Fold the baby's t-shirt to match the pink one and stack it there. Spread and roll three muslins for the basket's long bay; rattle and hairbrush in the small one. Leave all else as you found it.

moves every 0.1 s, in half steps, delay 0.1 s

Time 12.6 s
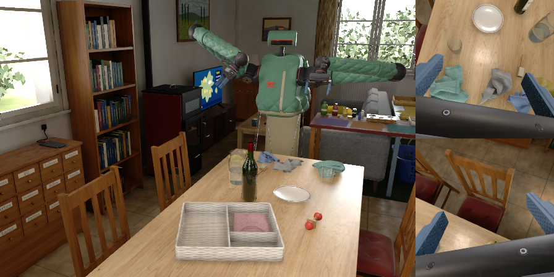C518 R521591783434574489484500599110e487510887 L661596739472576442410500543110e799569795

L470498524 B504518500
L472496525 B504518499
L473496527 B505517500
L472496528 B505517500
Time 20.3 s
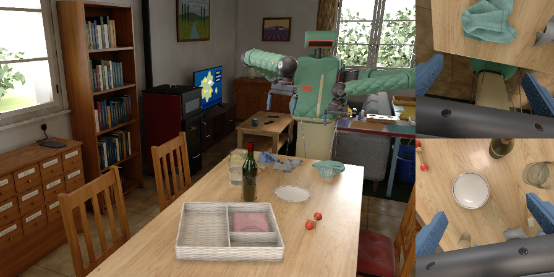C518 R592601648489599491416496555110e570545781 L693643735507599515410500543110e812564717

R511502449504486493500 L520524500516500493500
R509500460504488493500 L517520503513500493500
R506500466504488493500 L513518504510500493500
R504502482 L508512503507500496500
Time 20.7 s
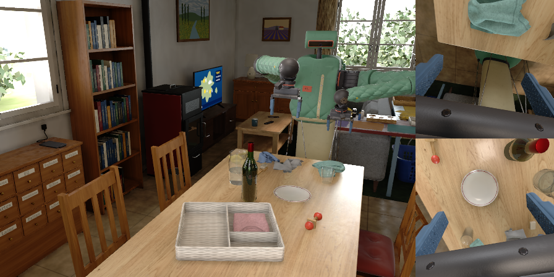C518 R594603637496600494411499546110e588555768 L697648734512596525410500543110e814569717

R503500500500498500500
hold
hold
hold
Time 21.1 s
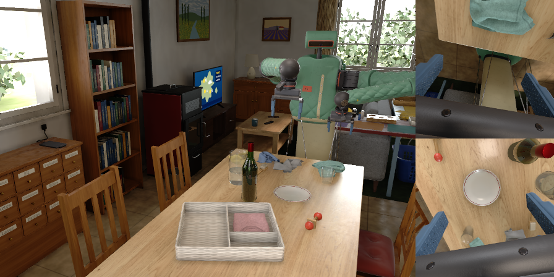C518 R595603633498600496410500543110e595558764 L698650734513595528410500543110e814570717

hold
L500498500
L499500499
hold
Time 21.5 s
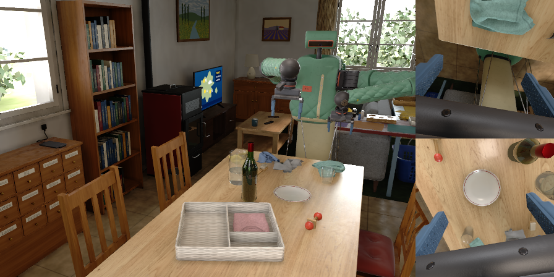C518 R595603633498600496410500543110e596558764 L698650734513595528410500543110e814570717

hold
hold
R504508530500500500496e496510499
R511518551501500499500e456498516 L500496503
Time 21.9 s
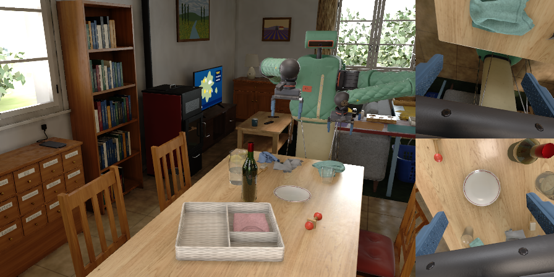C518 R595603634498600496410500543110e596558764 L698651734513595528410500543110e814570717

R510522564503500497493
R518528572504500496500
R524534583506500497496e441508531
R527538592506500497500e441506534
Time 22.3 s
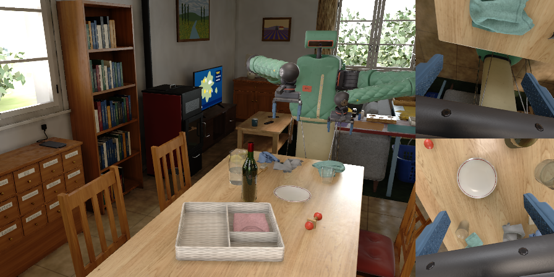C518 R599609647499600498410500543099e578554773 L698650734513595528410500543110e814570717

R527540598507500496496e442510535
R525542599507500496500e446512534
R525542596507500496497e453516530
R527542598507500496500e458516528
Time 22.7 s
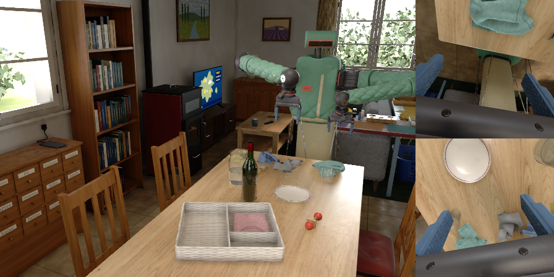C518 R605618667500600501410500543092e562552785 L698650734513595528410500543110e814570717

R527540598507500496496
R525538596507500496500
R525540596507500496495e466524523
R523550588e470522521
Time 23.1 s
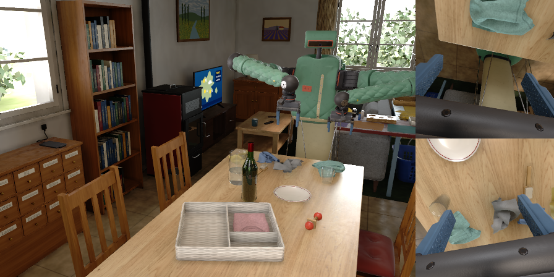C518 R610627687503600506410500543083e551553794 L698650734513595528410500543110e814570717

R514560574501500499495e476526516
R511570565500500500500
R508570562499500501496
R508570562497500500500
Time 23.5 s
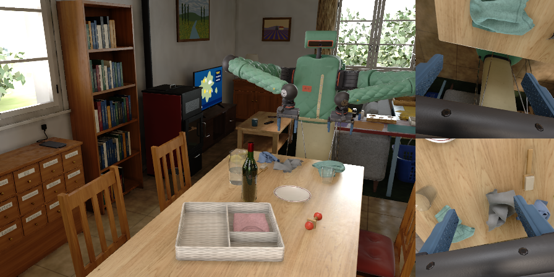C518 R613639700503600506410500543078e543556800 L698651734513595528410500543110e814570717

R507572564497500500495e482532510
R508570562496500501500
R510568561497500503495
R510572564499500501500
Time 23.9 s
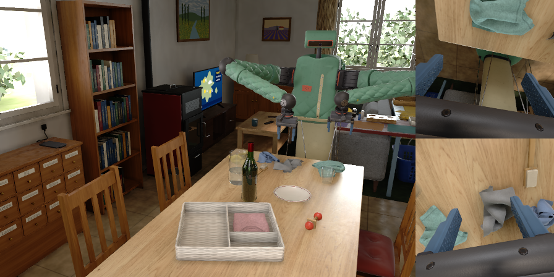C518 R615657714502600504410500543064e538561805 L698650734513595528410500543110e814570717

R510570561497500500496e489534506
R507572561497500500500
R507568561496500501495
R508572562
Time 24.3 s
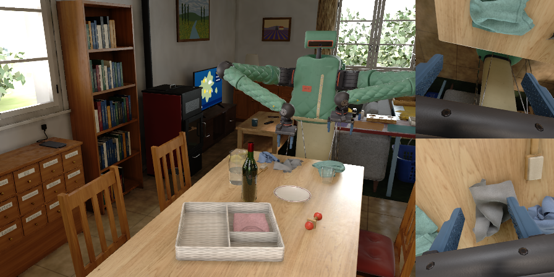C518 R617671725501600502410500543060e535567808 L698651734513595528410500543110e814570717

R510570561497500500500e496540499
R506552548499500501500e496530499
R503520523e501518496
Le489502494
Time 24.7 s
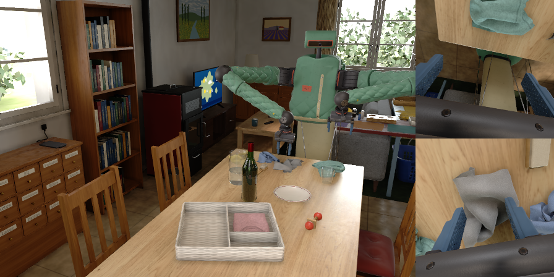C518 R619685737500600500410500543055e532573809 L698650734513595528410500543110e814570717

hold
hold
hold
hold
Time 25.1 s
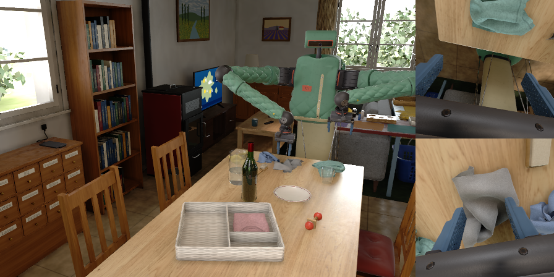C518 R619686737500600500410500543055e532573809 L698651734513595528410500543110e814570717

R497498500
hold
hold
R499504501
R499534501
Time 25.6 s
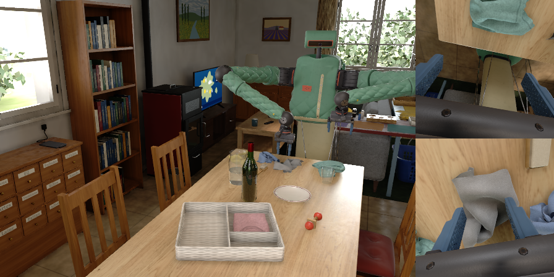C518 R619686737500600500410500543055e532573809 L698650734513595528410500543110e814570717

R500568503
R500584503e511558477
R499582504e513552479
R499556501
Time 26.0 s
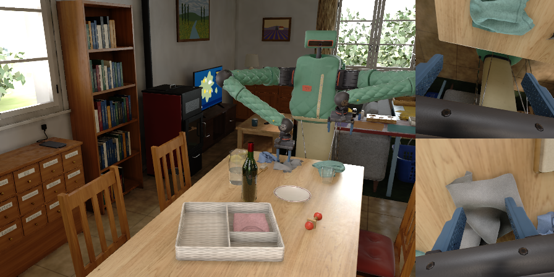C518 R619696737500600500410500543055e533581807 L698650734513595528410500543110e814569717

R500532503
R500516503
R499518504
R499510501
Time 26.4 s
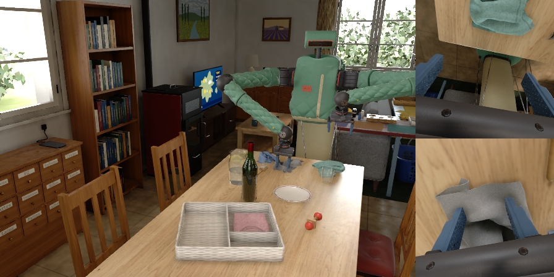C518 R619707737500600500410500543055e535587805 L698650734513595528410500543110e814570717

hold
hold
hold
R500502503
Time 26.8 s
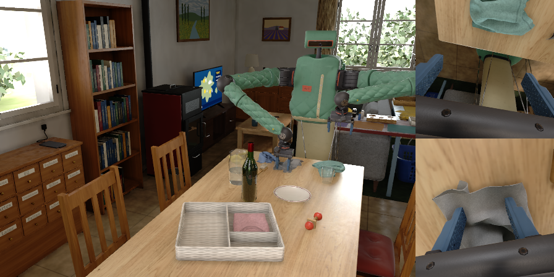C518 R619709737500600500410500543055e535588804 L698651734513595528410500543110e814570717

R500506503
R499506504
hold
hold
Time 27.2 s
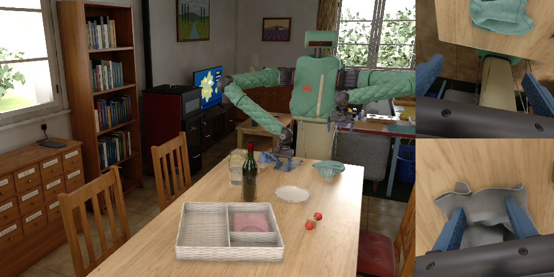C518 R619710737500600500410500543055e535589804 L698650734513595528410500543110e814570717

hold
R500506503
R500510503
hold
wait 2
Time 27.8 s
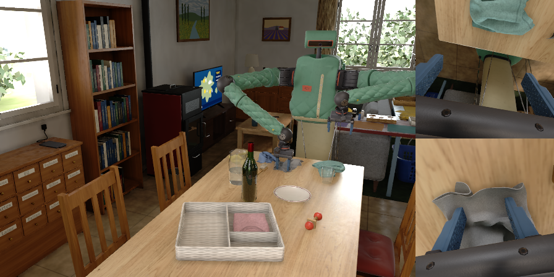C518 R619710737500600500410500543055e535589804 L698650734513595528410500543110e814570717

R499506504500500500495
R499502504500500500490
R499502504500500500490
R499502504500500500490
R499502504501500501497
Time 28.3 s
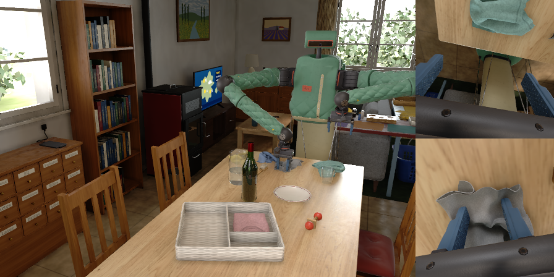C518 R619710737500600500410501543045e535589805 L698651734513595528410500543110e814570717

hold
R499502504500500500500
hold
hold
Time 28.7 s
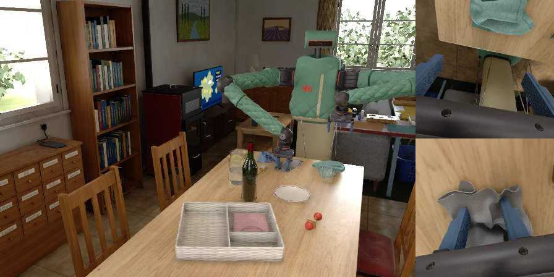C518 R619710737500600500410500543043e535589805 L698650734513595528410500543110e814570717

R499502504500500500493
hold
R500502503501500501497
hold
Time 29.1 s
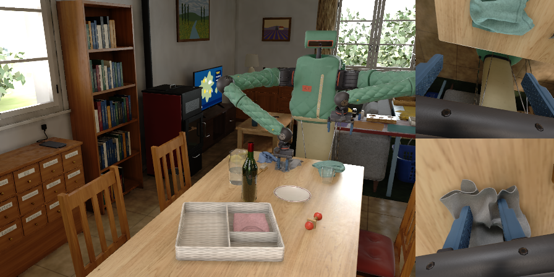C518 R619710737500600500410500543033e534589805 L698650734513595528410500543110e814570717

hold
R499502504500500500495
hold
hold
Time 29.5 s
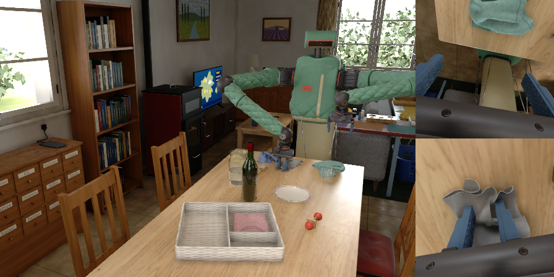C518 R619710737500600500410500543029e535589805 L698650734513595528410500543110e814570717

R499502504500500500493
hold
R499502504500500500497
hold
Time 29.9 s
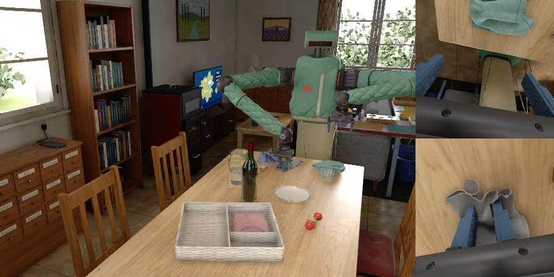C518 R619710737500600500410500543020e535589805 L698650734513595528410500543110e814570717

R497502503500500500495
hold
R499502504501500501497
R500502503501500501493
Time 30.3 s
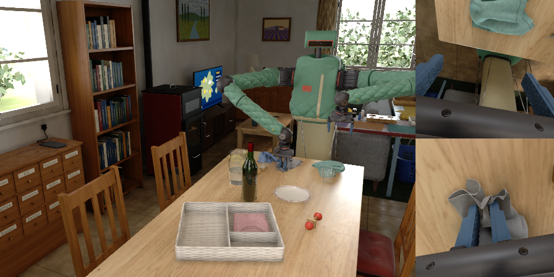C518 R619710737501600500410501543015e534589805 L698650734513595528410500543110e814570717

hold
hold
R499502504500500500495
R499502504500500500495
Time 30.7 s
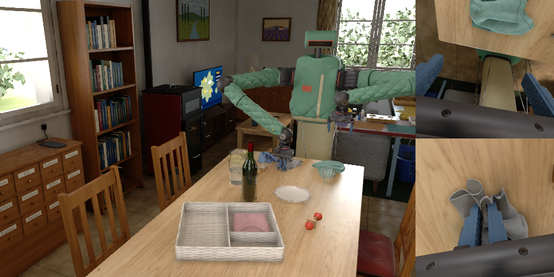C518 R619710737500600500410500543010e535589805 L698650734513595528410500543110e814570717

hold
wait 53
R493490493e507494490
R487478482
R486470475
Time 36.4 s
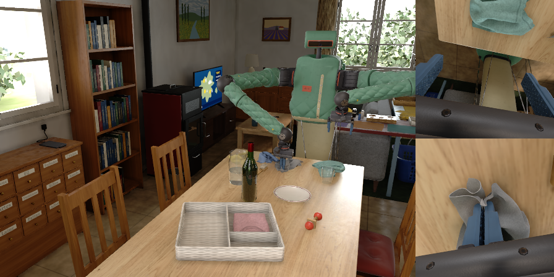C518 R618709736500600500410500543003e535588804 L698651734513595528410500543110e814570717

R486470472
R479478462
R470490450
R465498442e514514480
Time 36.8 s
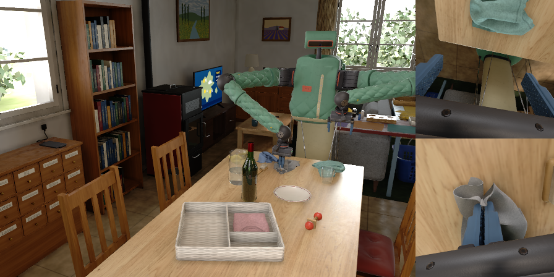C518 R614704728500600500410500543003e535586804 L698650734513595528410500543110e814570717

R465500442e517508480
R465496439
R465498442
R465496442
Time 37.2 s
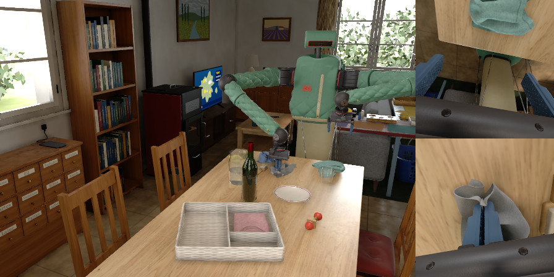C518 R608705716500600501410500543003e538587801 L698651734513595528410500543110e814570717

R465496442e521520476
R466496441e527516470
R466496441
R465498442
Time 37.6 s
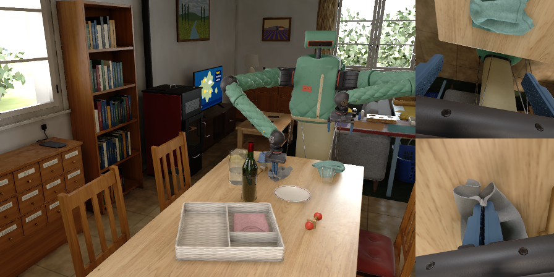C518 R600705703500600501410500543003e541589798 L698651734513595528410500543110e814570717

R466498443
R465496439e534528466
R466498443e534526469
R475504455e534530469
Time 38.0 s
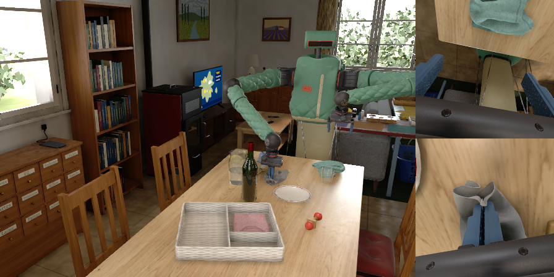C518 R593705690500600501410500543003e545592793 L698650734513595528410500543110e814570717

R480508466e530530476
R484510470e530534476
R486510475e530532476
R492508486
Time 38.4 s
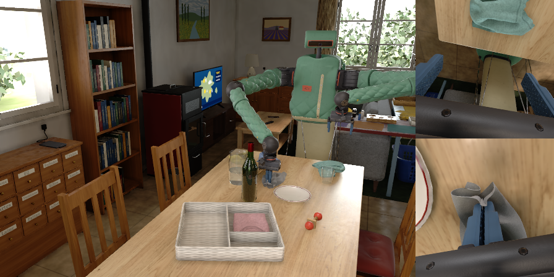C518 R588706681500600501410500543003e549596789 L698650734513595528410500543110e814570717

hold
hold
hold
hold
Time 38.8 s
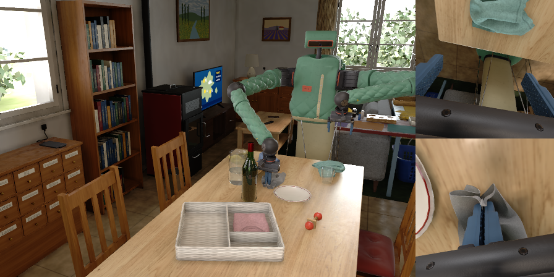C518 R587708679500600500410500543003e551597788 L698650734513595528410500543110e814570717

hold
R499496501500500500516
R499494501500500500536
R500492503
R501486504497500500540
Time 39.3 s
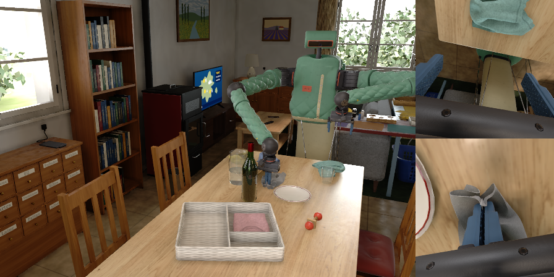C518 R587708679500600501410500543003e551597788 L698651734513595528410500543110e814570717

R503456506497500500540
R503424508500500500540e500468497
R504408507500500500540
R506406508500500500534
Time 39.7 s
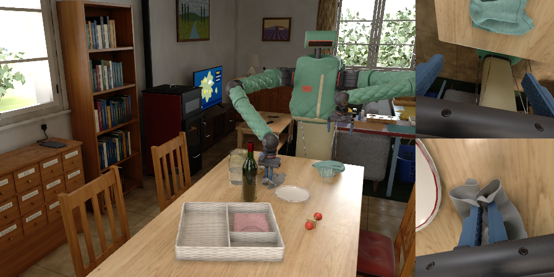C518 R588699679500600500410500543021e549591790 L698650734513595528410500543110e814570717

R506410508
R507416507e503466500
R503444506
hold
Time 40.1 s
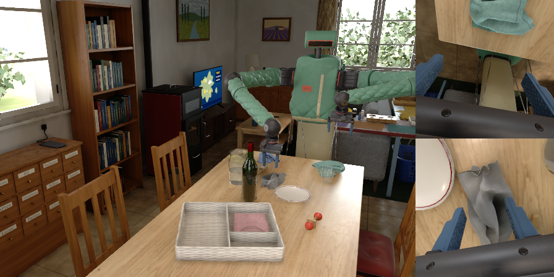C518 R589683680500600499410500543055e546581793 L698650734513595528410500543110e814570717

hold
hold
R521500524500486500503 L501498496497498500496
R544502547500472500506 L504498490497496500493
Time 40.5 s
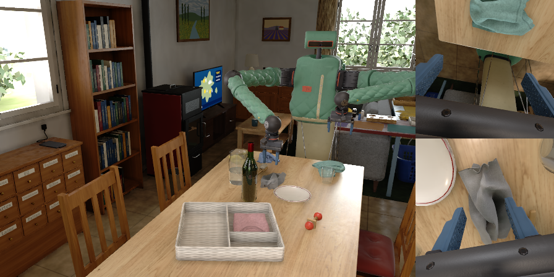C518 R589678681500600500410500543055e546579793 L698651734513595528410500543110e814570717

R557502557500466500500e497504503 L506496489496496501500
R557502557500464500510e500500500 L504496487496496501496
R555502555500464500500e500502500 L504496487
R552504555501464499503e500506500 L503498486499496501496
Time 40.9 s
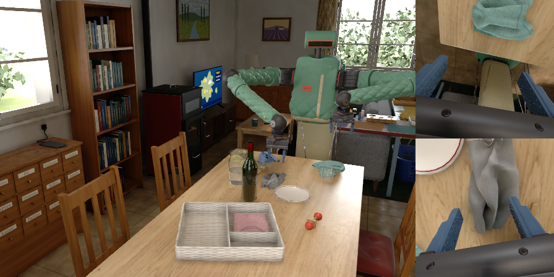C518 R600679691500600500402500521065e543578795 L699650731512596526408500540099e816570718

R554504554501464499500 L503498486496496501500
R555502555500466500503 L504498487496496501497
R555502555500466500500 L504496487
R554502554500466500503e506510492 L504496487497496500496
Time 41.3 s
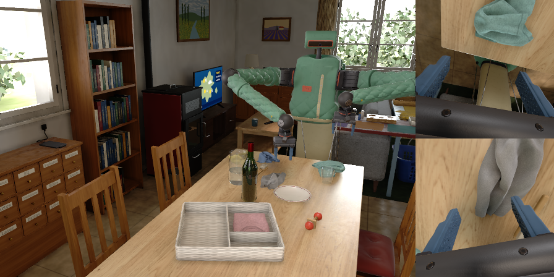C518 R610681700500600500400500498071e542577797 L700651728510596525408500538092e818571719

R555504555500464500500e508508489 L504498487496496501500
R555504555501464499504e513502487 L504498487496496501496
R554506557501464499500 L503498486497496500500e499506499
R552502555500466500503 L503496486497496500497
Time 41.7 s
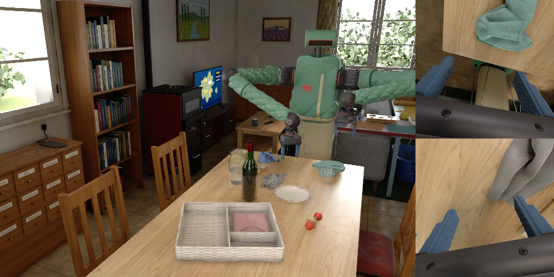C518 R624682713500600500405500469078e542576796 L701651724509597523406500535084e820571720

R552500552500466500500 L503494486496496501500
R554506557500466500503 L504500487496496501496
R554504554500466500500 L504498487
R555504555501464499503 L504498487497496500496
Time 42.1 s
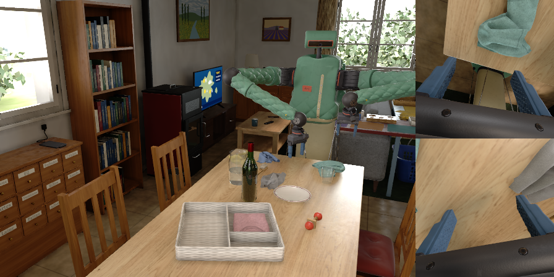C518 R635683724500600499416499446084e544576795 L702651720507598521405500532077e821571721

R554504554500466500500e523506477 L504498487496496501500
R554502557500466500504e523502477 L504496487496496501496
R552502555500466500500e523502477 L504496487496496501500
R554504554500464500503 L503496486497496500497
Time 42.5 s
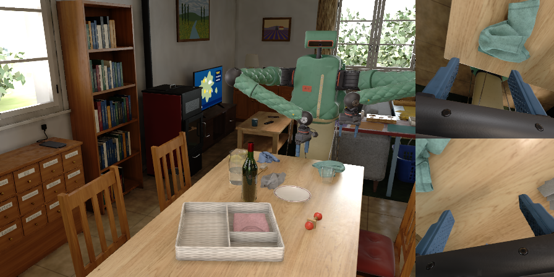C518 R647685736500600499433499426091e547575791 L704651717506598519405500530069e823571722

R555504555500464500500 L503498486499496501500
R548502551501468499500 L503498489499496501500
R530500533501480499500 L503498494497498500500
R511500514
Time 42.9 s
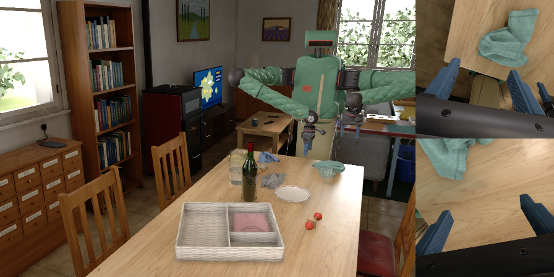C518 R659686747500600500454500411094e552576787 L704651713505598518404500527066e824571723

hold
hold
R499496501
hold
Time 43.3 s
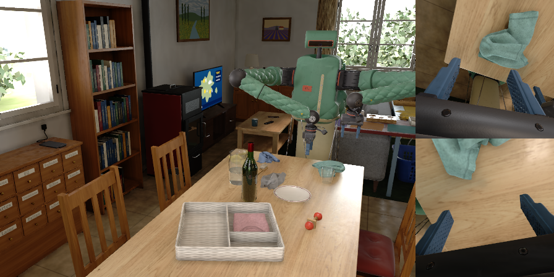C518 R660686748500600500457500410094e553577786 L705651713505598517404500527066e824571723

hold
R501496501
hold
hold
hold
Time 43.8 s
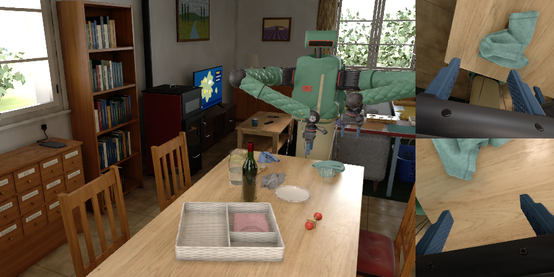C518 R661686748500600500457500410094e553576786 L705651713505598517404500527066e824571723

R506500497500498500497 L510496490497512503500
R516502493500498500495 L523496477494526506500
R521502490500496500500 L530498470493530504500
R521502490499496501494e523504480 L528498469493532504500
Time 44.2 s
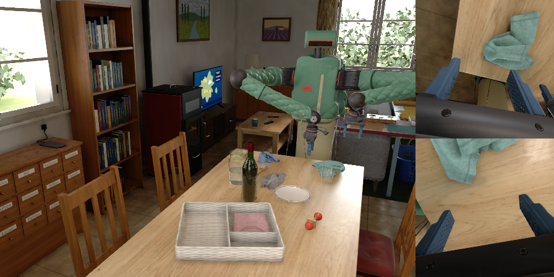C518 R662686747500600500458500409091e555577785 L707651710504599515406499535066e827572725

R518502490500496500500 L527496467493532504500
R518504490500496500500 L527496470493532504500e513504510
R518504490500496500500 L527496470493530504500e514500511
R518502490499496499495 L527496470493530504500
